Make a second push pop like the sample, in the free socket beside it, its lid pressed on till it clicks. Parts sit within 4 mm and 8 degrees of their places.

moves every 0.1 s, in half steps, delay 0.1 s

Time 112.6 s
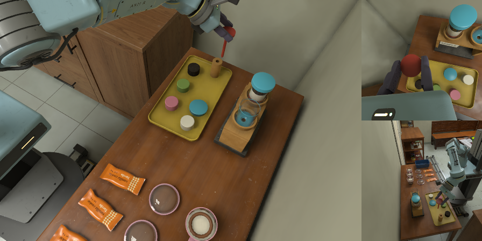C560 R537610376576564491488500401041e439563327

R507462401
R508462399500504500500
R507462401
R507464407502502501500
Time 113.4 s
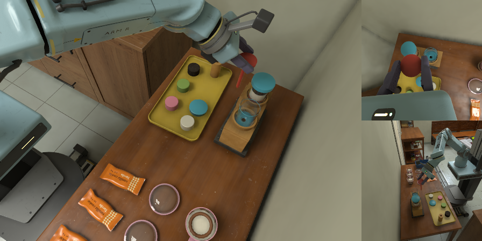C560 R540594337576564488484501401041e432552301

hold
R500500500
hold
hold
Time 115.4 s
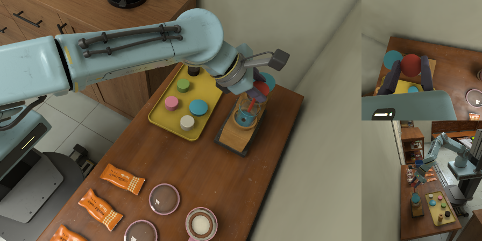C560 R548606327576564488484500401041e437561297

R500528500e505510498
R500528500e505510498
R500530500e505510498
R498530499e507510499
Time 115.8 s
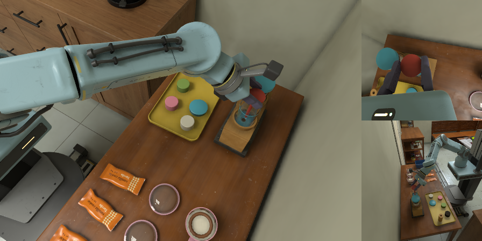C560 R548612327576564488484500401041e438563296

R498526499e506510496
R501520498
R500510500
R500504500500502500510
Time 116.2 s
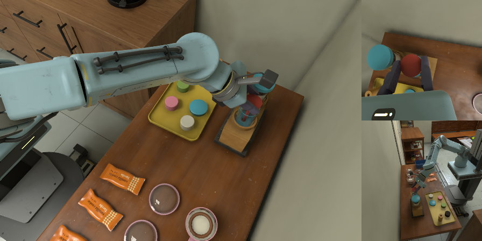C560 R548617327576564488484501401041e439565296

R500502500497502501509
hold
hold
R500500500
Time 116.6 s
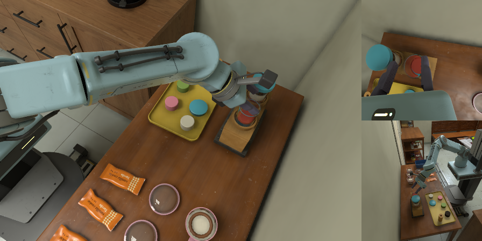C560 R548617327575564487483500401050e439565296

hold
hold
R494490498
R486484496
R468492499501498503500
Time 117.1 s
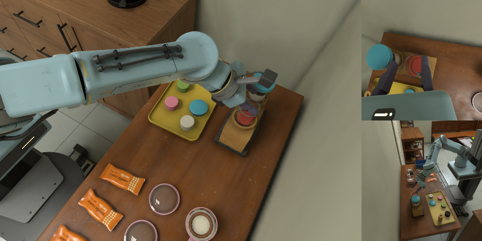C560 R547616327575564487483499401050e439565296

R450514505501496507500
R437540510502496510500
R435560514502496510504e489488480
R435570516501496509500e493496482
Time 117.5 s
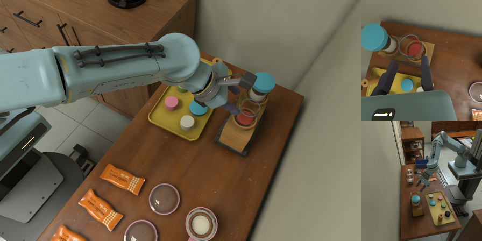C560 R536621328573568490486500401050e435559293

R434572518501496509500e497502486
R434572518502496512500
R437570517502496512500
R442562514501496509500
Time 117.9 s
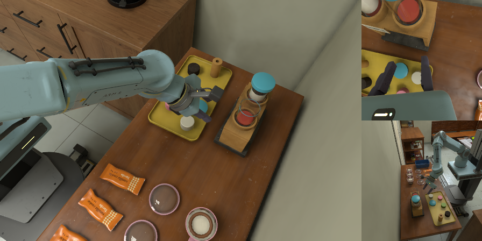C560 R522637332568573493489500401054e434559289

R449554513501496507500
R463538510501498507500
R478524506500498504500
R490512502
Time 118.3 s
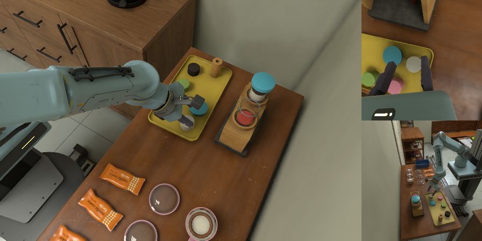C560 R512647335564576495492500400054e434560289

hold
R500500500
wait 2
R502504501e504510495
R503510503
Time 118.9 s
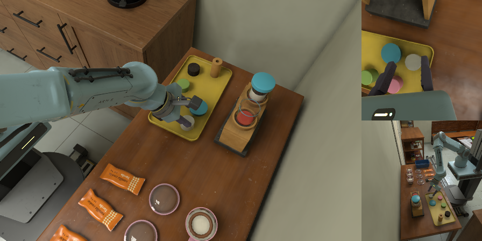C560 R511648335564577495492500400054e434560289

R503518503
R505520504
R504522502
R501522503
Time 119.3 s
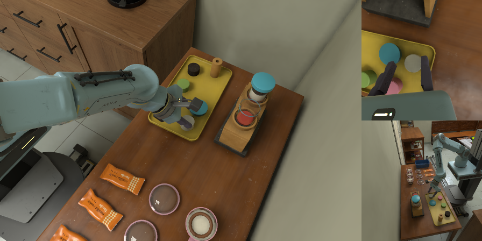C560 R512651336564577495492500400054e436563289

R500524504
R500524504500500500492
R500518504
R501508503
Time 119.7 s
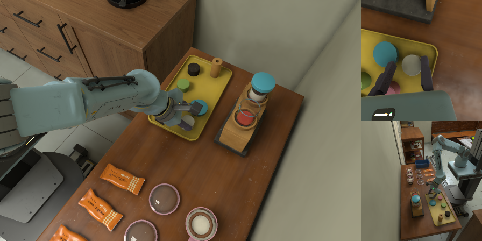C560 R512656337564577495492500400053e438567290

R499502502
hold
R500500500
R501500498500500500491
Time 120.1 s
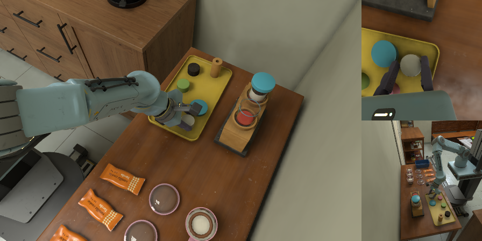C560 R512658337564577495492500400046e439568290

hold
R500500500
hold
R500498500
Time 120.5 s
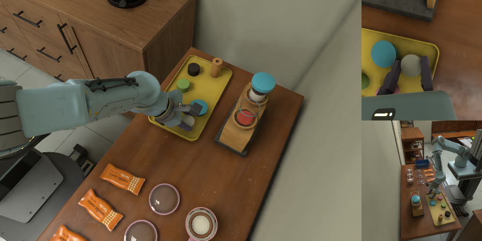C560 R512658337564577495492500400041e439568290

R500488500500500500495
R502476501
R504454500e484474496
R510432496e478462495
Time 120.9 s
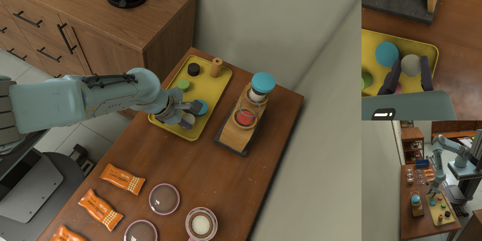C560 R513654337564577495492500400041e438566290

R520414493502504501500e476456501
R532412492500508500500e479462508
R543412490500510500500e486472513
R549418486500512500500e494484515
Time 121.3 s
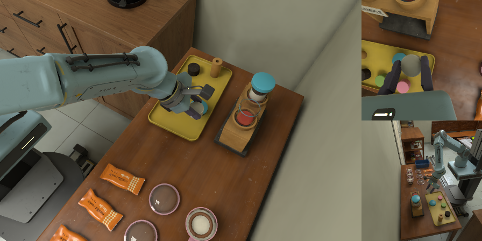C560 R518636335564577493489500401041e433557290

R556416485500512500500e497490516
R554422486500512500500e503498519
R552426485501512498500
R544436488499510497500
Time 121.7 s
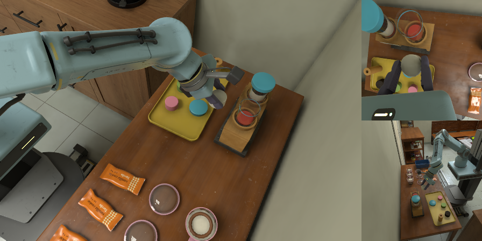C560 R530618332562577487479500402041e432555294

R532454492498506499500
R519472495
R510488496500502500500
hold
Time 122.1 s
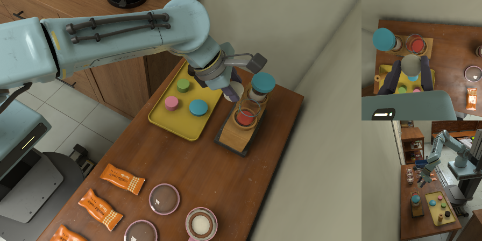C560 R536609330562577484475500403041e434556298

hold
hold
R505500498
R512500497
R519502495
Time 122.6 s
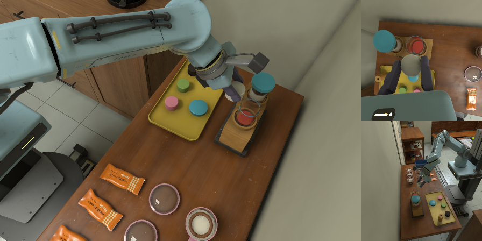C560 R536609330562577484475500403041e434556298

R525500493
R527502492
R528502490
R525502491
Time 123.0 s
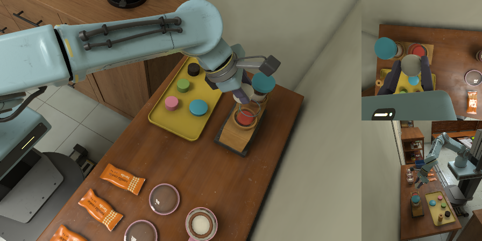C560 R541609328562577484475500403041e437560300

R525504493
R519510495
R510520496499498497500
R505522498
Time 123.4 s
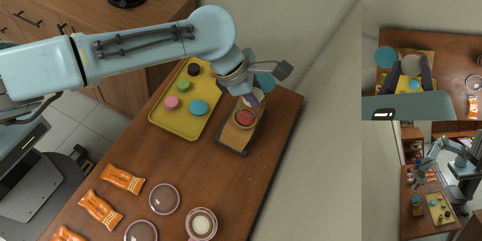C560 R546611327562577484475500403041e440565302

R501524498500500500500
R500522500
R500516500
R500508500
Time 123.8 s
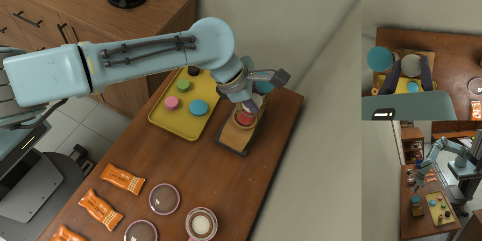C560 R547616326562577484475500403041e441567302

R500504500500500500510
R500500500
hold
hold
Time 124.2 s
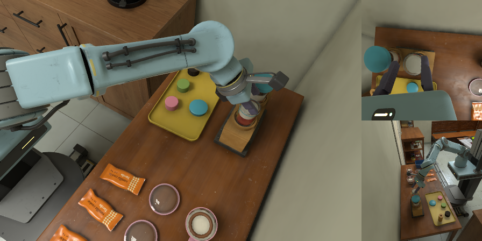C560 R547617326562577484475500403051e441568302

hold
hold
R494490500e497496492
R486480503
R475486524500498500500
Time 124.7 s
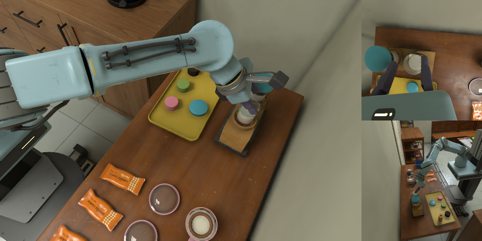C560 R547616326562577484475500403051e441567301

R465502552500496500500
R462522575500494500500
R460538583500492500503
R463546587500492500500e505504528
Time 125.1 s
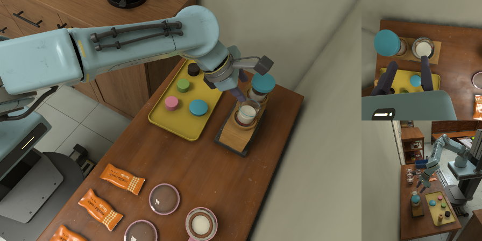C560 R540616336563576486478500402051e438562303

R464544585500494500500
R463546587501492503500
R463544588500492500500
R464544585500492500500
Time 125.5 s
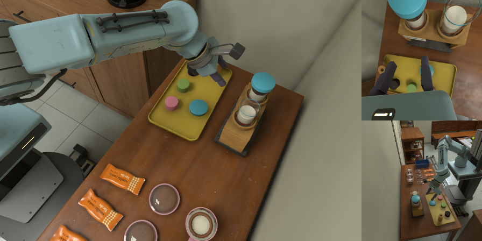C560 R532626356563577490484500401054e439563310

R465544587500492500500
R465544587500494500500e509524550
R463546587500494500500
R469548574500492500500
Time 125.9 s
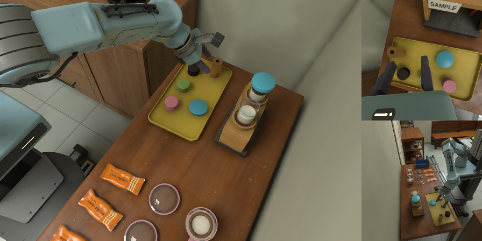C560 R524636375564576493489500401054e441566321

R474548561
R485540535
R494528515500498500500
R499514502
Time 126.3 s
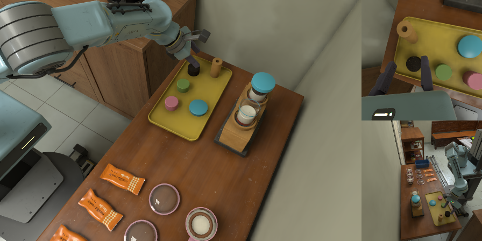C560 R518646388564576495493500400054e442572330

R500506500
hold
hold
R500504500
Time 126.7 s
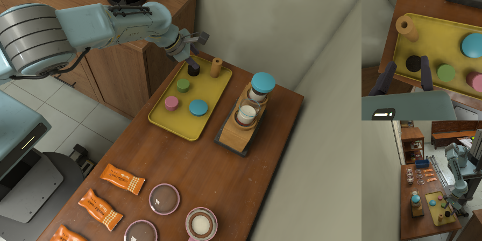C560 R518648388564576496494500400054e442573331

R499508502
R499516502
R499520502
R499522502
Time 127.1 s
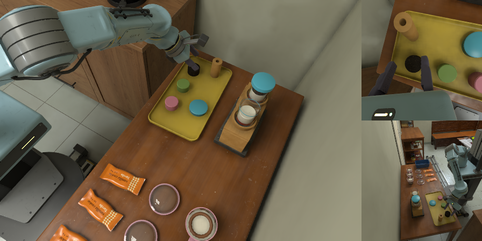C560 R518650388564576496494500400054e443574331

R500522504502500501500e507520499
R500526504
R501528503500500500492
R500516504
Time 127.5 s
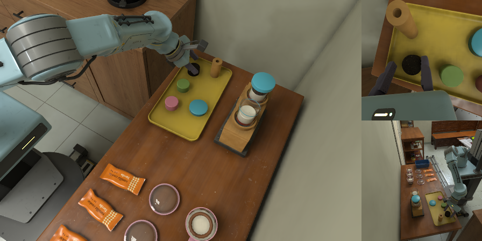C560 R518656389564577496493501400054e444578331

R500508504
hold
hold
R500498500500500500492
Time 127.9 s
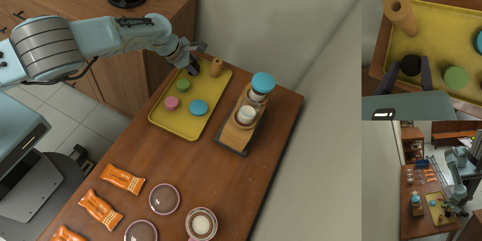C560 R518657390564577496494500400046e444579333

hold
R500500500
R500500500500500500494
R501498498
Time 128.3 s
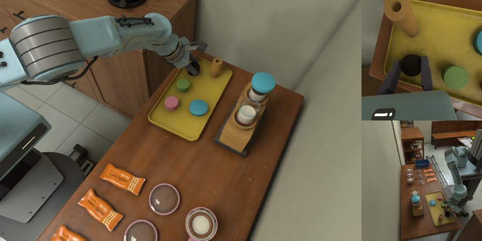C560 R518657390564577496494500400041e444579333

R501488498
R500476494
R506460476500502500500
R514448456
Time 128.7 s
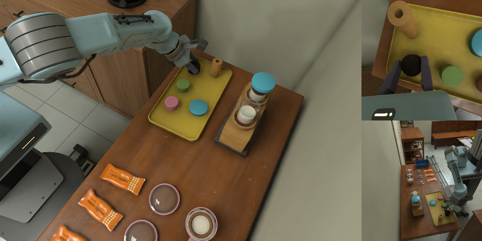C560 R518654389564577496494500400040e444578332

R519440439500504500500e493462449
R524440428500504500500
R526442422500504500500
R524442423500504500500
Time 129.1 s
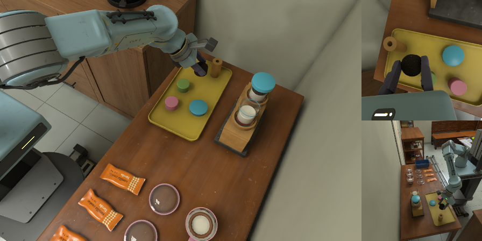C560 R523641375564576494491500400040e442569322

R525440421500504500500
R525442421499504502500
R526442424499504502500e488480451
R526440424500504500500
